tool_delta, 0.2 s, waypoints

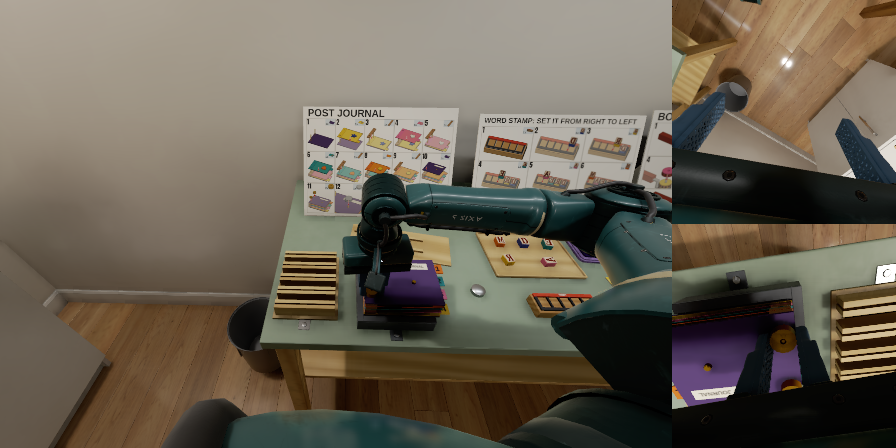R 68 450 320, 0 100 1, -100 0 -6, 24. L -414 127 64, 0 100 0, -93 0 -37, 110. Base. Head -22 42. Camera 542, 0 67 74, 100 0 0

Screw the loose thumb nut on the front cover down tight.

R501502500500500558476 L500500500 B500500500
